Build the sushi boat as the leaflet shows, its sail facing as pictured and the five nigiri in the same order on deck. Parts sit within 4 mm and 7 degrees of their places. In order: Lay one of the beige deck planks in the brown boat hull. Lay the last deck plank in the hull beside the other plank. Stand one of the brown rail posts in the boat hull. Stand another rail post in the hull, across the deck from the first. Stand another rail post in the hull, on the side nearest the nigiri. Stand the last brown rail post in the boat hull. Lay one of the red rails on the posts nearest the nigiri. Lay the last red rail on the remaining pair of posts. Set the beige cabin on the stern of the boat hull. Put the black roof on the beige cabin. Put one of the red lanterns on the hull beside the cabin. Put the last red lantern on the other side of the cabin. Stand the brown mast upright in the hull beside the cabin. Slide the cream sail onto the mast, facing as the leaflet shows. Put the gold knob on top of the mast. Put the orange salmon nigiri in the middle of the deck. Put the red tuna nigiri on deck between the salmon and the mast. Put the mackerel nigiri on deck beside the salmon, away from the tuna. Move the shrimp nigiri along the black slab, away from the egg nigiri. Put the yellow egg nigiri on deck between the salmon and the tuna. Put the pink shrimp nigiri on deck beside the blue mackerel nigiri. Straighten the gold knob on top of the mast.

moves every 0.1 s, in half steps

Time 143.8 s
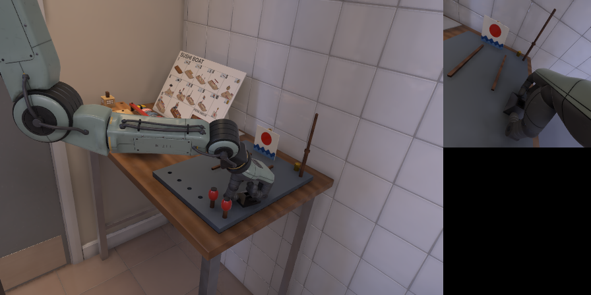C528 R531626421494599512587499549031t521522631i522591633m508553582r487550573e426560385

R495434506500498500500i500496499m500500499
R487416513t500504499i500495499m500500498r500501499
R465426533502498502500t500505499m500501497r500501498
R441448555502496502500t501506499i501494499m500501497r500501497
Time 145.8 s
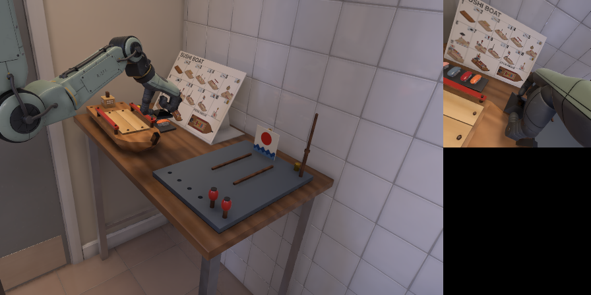C528 R457597490491598515583499556032t522522631i522591633m508554576r486552568e407561382

R425486571
R423488571
R423488571502498502500
R423486571502496502500
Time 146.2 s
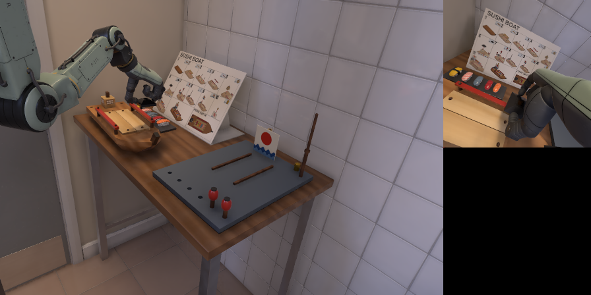C528 R440595506491598516582499557032t522522631i522591633m508554576r486552568e409561392

R423486569502496502500
R423486569502496502500
R423488569
R425486571502498502500
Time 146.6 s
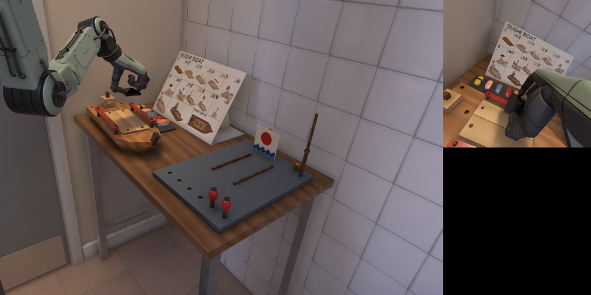C528 R422592522489598516581499559032t522522631i522591633m508554576r486552568e408559406

R425486571502496502500
R423486569
R423488569
R423488569502498502500
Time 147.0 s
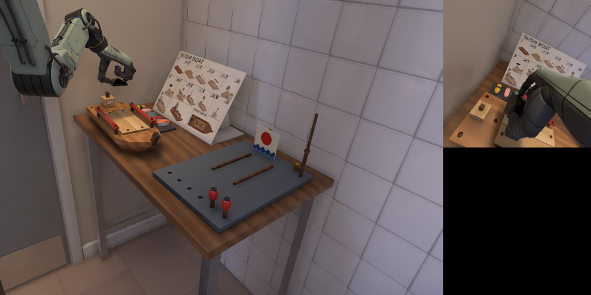C528 R405589538489598516580499560032t522522631i522591633m508554576r486552568e402554422

R423492569502496502500
R429502566502496500500
R451530546
R474558524502498502500
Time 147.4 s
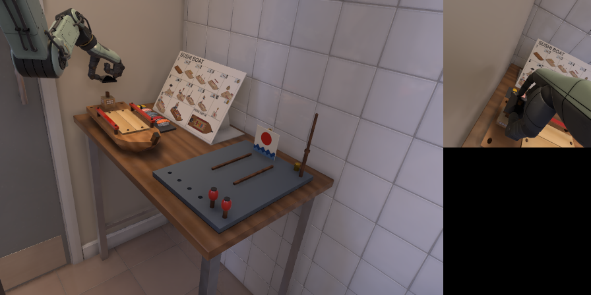C528 R392593550488598517579499562032t522522631i522591633m508554576r486552568e396547434

R491558507
R502540500
R504520496
R502506498502500500500
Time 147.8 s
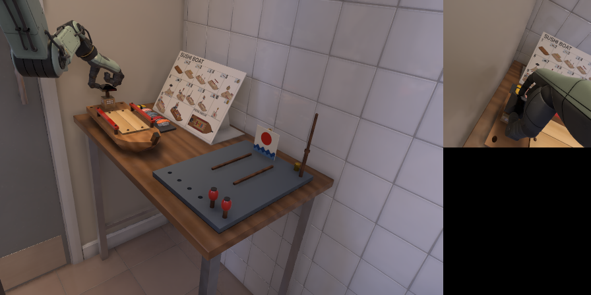C528 R391601551487598517578499562032t522522631i522591633m508554576r486552568e396546435

hold
hold
R500506498502498500500
R498510498504498500500
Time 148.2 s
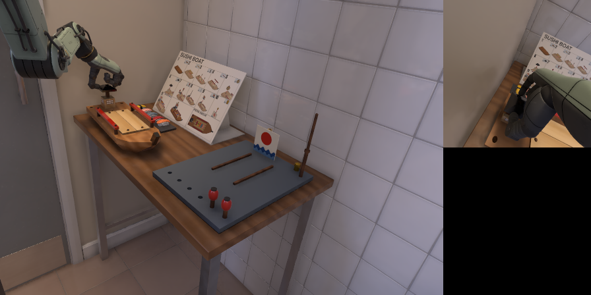C528 R391602551487597519578498563032t522522631i522591633m508554576r486552568e396547434

R498510498504500500500
R500510500
R500510500
R500510500
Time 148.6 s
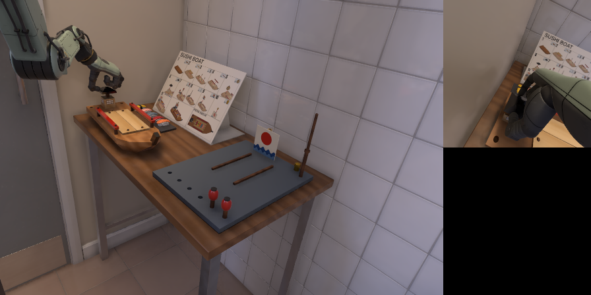C528 R391604551487597520578498563032t522522631i522591633m508554576r486552568e396547433

R500516500
R500520498
R500518500
R500514500t500505499i501493497
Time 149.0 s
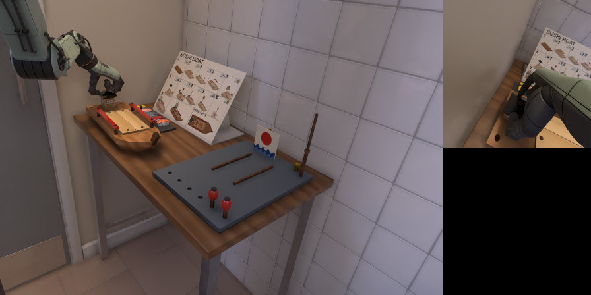C528 R391608551487597520578498563032t522522631i522591633m508554576r486552568e396547433

R500508500
R500506500
R500504500
R500502500
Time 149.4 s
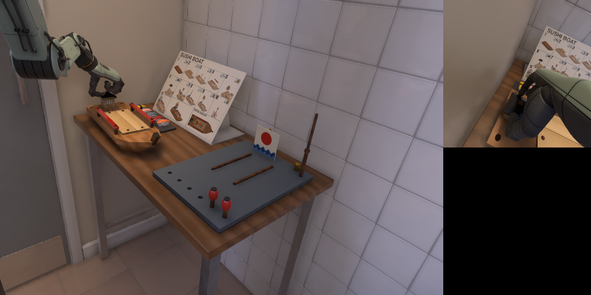C528 R391609551487597520578498562032t522521631i522590632m508554576r486552568e396547433

hold
hold
Rt500503499i500497499
R500498498t499500500i500499500
Rt500499501i500501501
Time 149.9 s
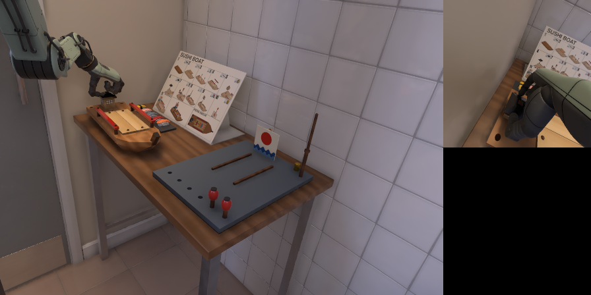C528 R391609551487597520578498562032t521521631i521590632m508554576r486552568e396547433

R500494500t499499502i500501502
R500486500t500498503i500502503
R500476500t499499503i499503504m500499506r500498505
R500468500t498499502m500498509r500499506
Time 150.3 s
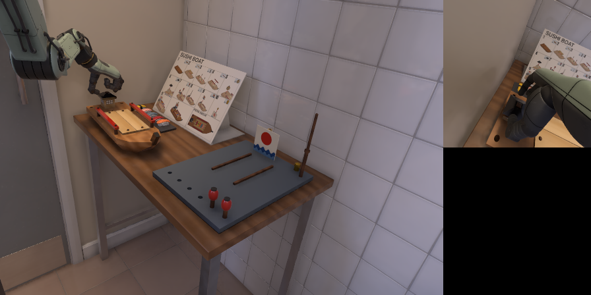C528 R391605551487597520578498562035t521519635i521594637m508553580r486550571e396547433

R500464500t498499502m500498509r501499506
R500468500t500499501m500500507r501499506
R500474500r500499505
R500486500r500499504
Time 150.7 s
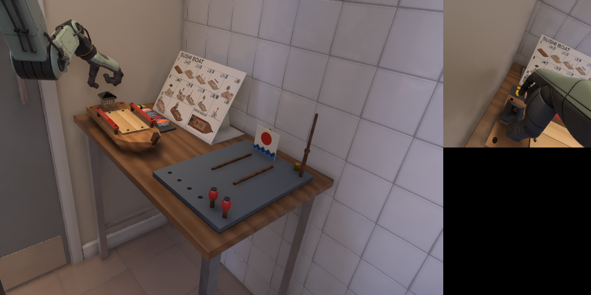C528 R391599551487597520578498563036t520518636i521594637m508553588r486549578e396547433

Rm500500501
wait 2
Rt500499501i500501502m500500502
Rt501494506i501509508m499501514
Rt503483511i503520512m498512537
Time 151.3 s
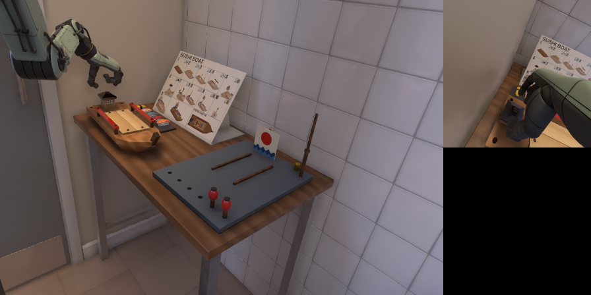C528 R391599551487597520578498563040t521516638i521598641m508552594r487548579e396547433

Rt500476510i509525508m499546553
Rt498478505i509518503m501562543
Rt499487500m502550518
Rt499494499i502503500m501530502
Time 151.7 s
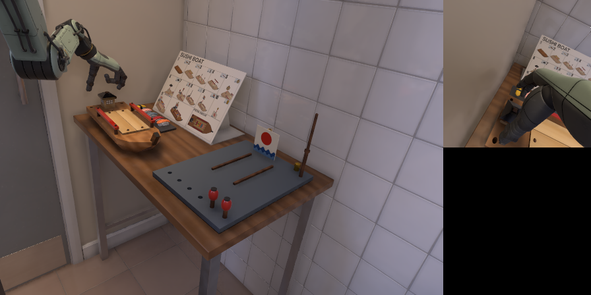C528 R391599551487597520578498563110t520489648i530624649m508612651r487548579e396547433

Rm501514499
Rm500507500
hold
R509498493t500503501i500498500m500495500
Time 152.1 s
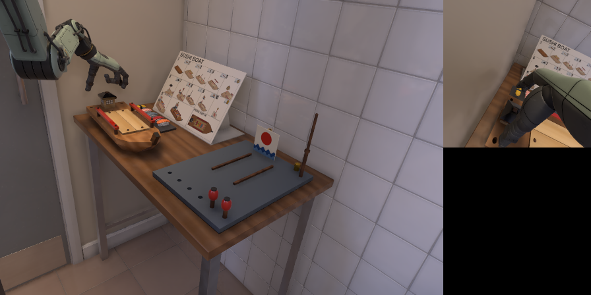C528 R391599551487597520578498563115t520487647i530624650m508626650r487548579e396547433

R524498480500498500500t500507501i500494500m500491500
R544498464498494500500t500510501i501493500m500489500
R563496448498492498500t500510500i501492499m500489500
R578496439498492498500t500510500i500492499m500490500
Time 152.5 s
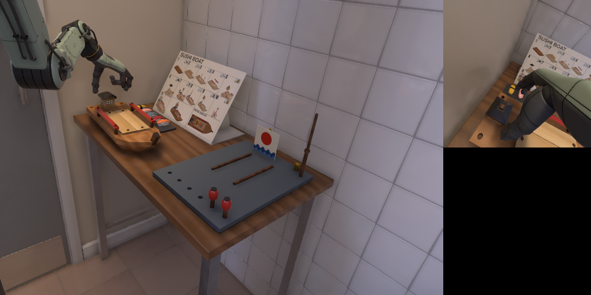C528 R400598543487597519576498565097t520497649i531614650m508613650r487548579e401552425

R583498436496492498500t499510500i500491500m500490500
R583498434496492498500t500511500i500490500m500490500
R581496433496492498500t500511500i500490500m500489500
R581496433496492498500t500511500i500489500m500489500
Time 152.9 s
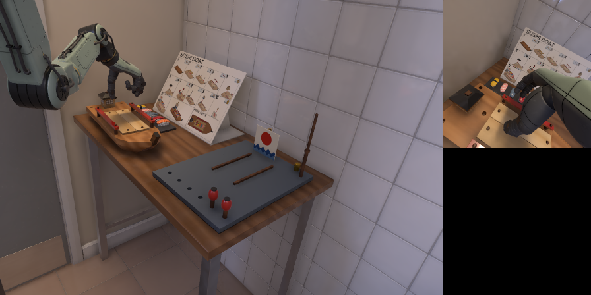C528 R418597528487598515571498570070t520511649i531601650m508599650r487548579e407558410

R581498433496492498500t500510500i500489500m500489500
R579498431496492496500t500510500i500489500m500489500
R577496429496492496500t500509500i500490500m500495500
R577496427496492498500t500509500i500495500m500495500
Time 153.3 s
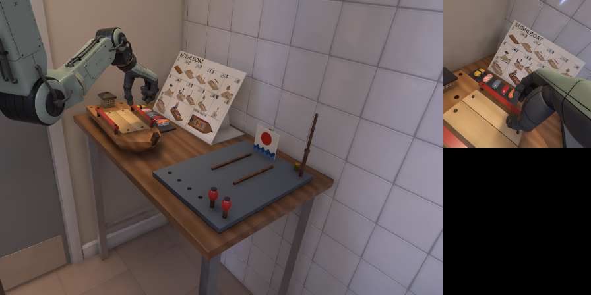C528 R436596512489599512566498575044t520523649i531587650m508586650r487548579e410560397

R575498427496492498500t500503500i500496500
R574498425496492496500t500503500i500498500
R572496423496492496500t500502499i500497499m500498499
R568496422496492498500t500501500i500500499m500499500
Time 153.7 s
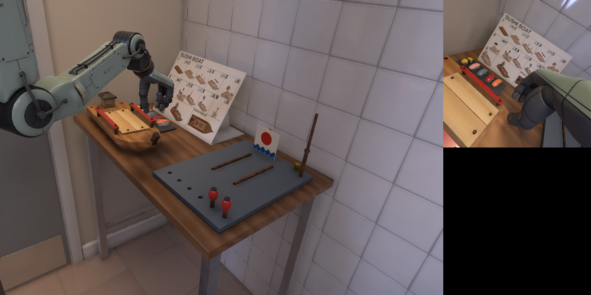C528 R453596495490599510561499579035t520529649i531583650m508583650r487548579e409561387

R566498420496492498500i500501500
R566498418496492496500m500501500
R564496418496492496500
R562498416496492496500
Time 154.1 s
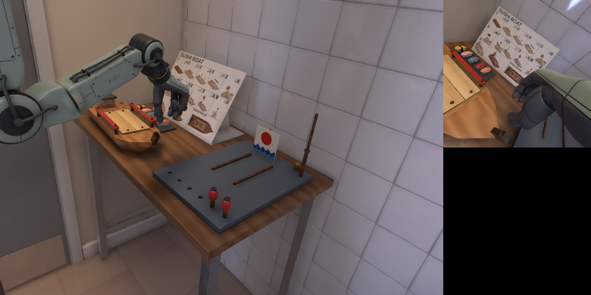C528 R467595476491599507556499583036t520529649i531584650m508583649r487548579e406561381

R560498415496492496500
R559498413496492496500
R557498411496492498500
R557498411496492498500
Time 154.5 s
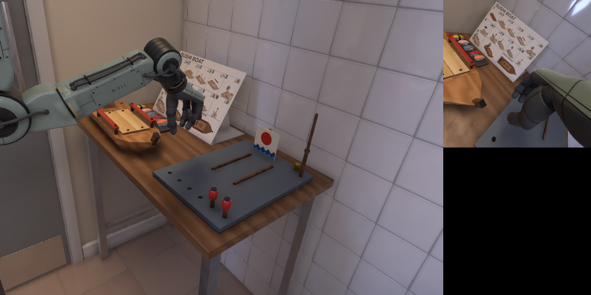C528 R480594456493600506550498587036t520529649i531584650m508584649r487548579e404561380

R557496411496492496500
R555498411494492495500
R553498409494492497500
R553498409496492498500
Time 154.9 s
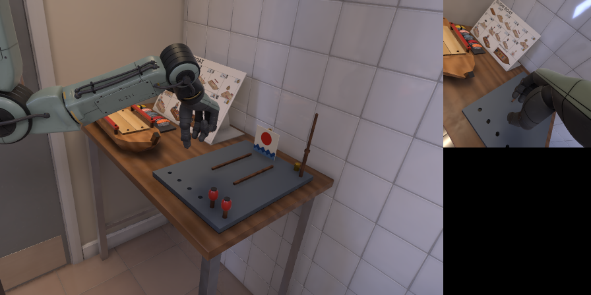C528 R492593436496600504544498590036t520529649i531584650m508584649r487548579e407561382

R555496411496490498500
R555500411494490497500
R555506409494492497500
R545526426496492498500
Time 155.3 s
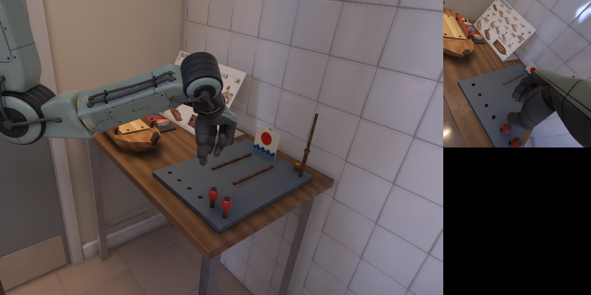C528 R504594415498600502538499593036t520529649i531584650m508584649r487548579e416561383

R528554457496492496500
R512562481496494498500
R502550496
R500530502498498498500
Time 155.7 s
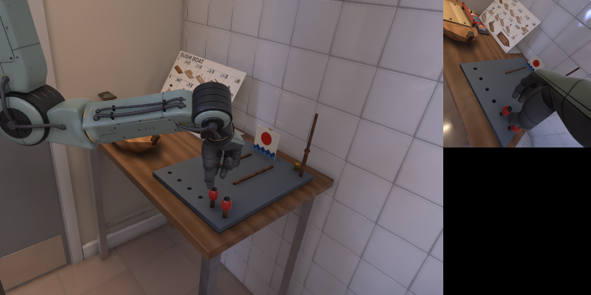C528 R508605409499600501534499594036t520529649i531584650m508584649r487548579e418561382

R500512502
hold
R500500500
hold
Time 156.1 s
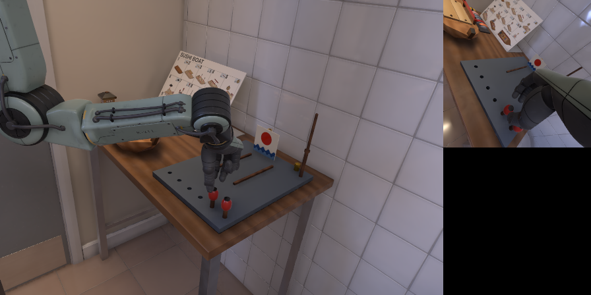C528 R508607409500600500533499594036t520529649i531584650m508584649r487548579e418561382

hold
R500514498
R500528498
R500530498
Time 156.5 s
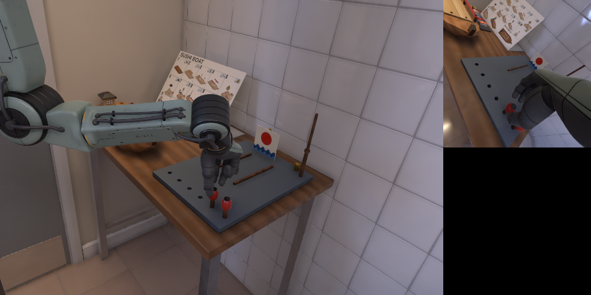C528 R508611409500600500533500594036t520529649i531584650m508584649r487548579e418561382

R500530500
R500526500
R500520500
R500512500
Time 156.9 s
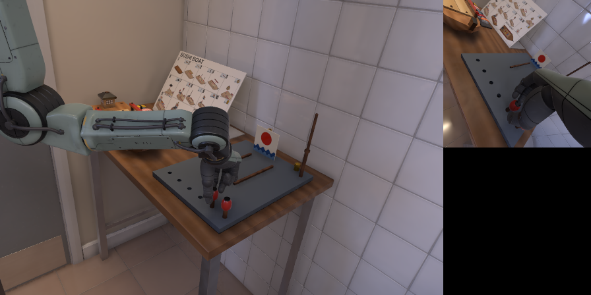C528 R508616409500600500533500594036t520529649i531584650m508584649r487548579e418561382

R500508500
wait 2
Rt500502500i500499500m500499500
Rt500505500i500495500m500496500
Rt500505500
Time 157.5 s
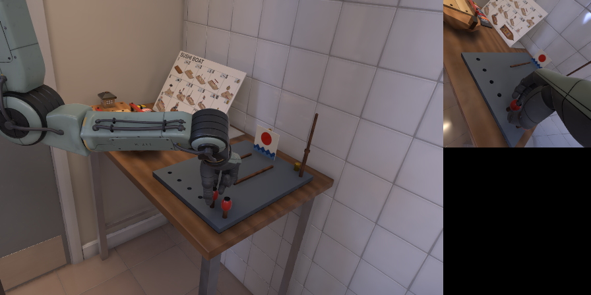C528 R508617409500600500533500594032t520531649i531582650m508582649r487548579e417561382

Rt500505500i500495500m500496500
Rt500504500i500495500m500496500
Rt500504500i500495500m500496500
Rt500504500i500495500m500496500
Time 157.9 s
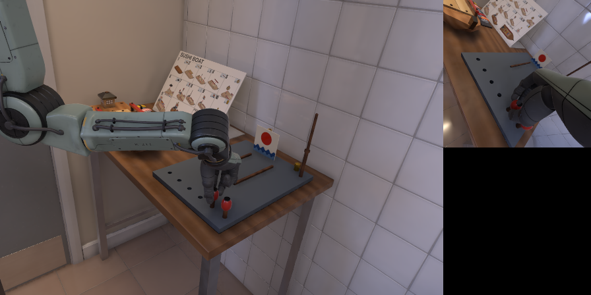C528 R508617409500600500533500594022t520536649i531576650m508577650r487548579e417561382

Rt499500500i499500500m500496500
Rt500502499i500499499m501500500
Rt501507498i500497499m500499499r500500499
Rt501507498m500500499r500500496
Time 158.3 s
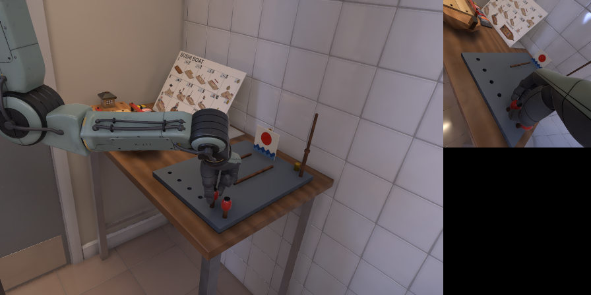C528 R508617409500600500533500594020t520536649i531575650m508576650r487548579e417561382

Rt500505499m500499499
Rr500500496
Rm500498499r500501497
Rt501504499
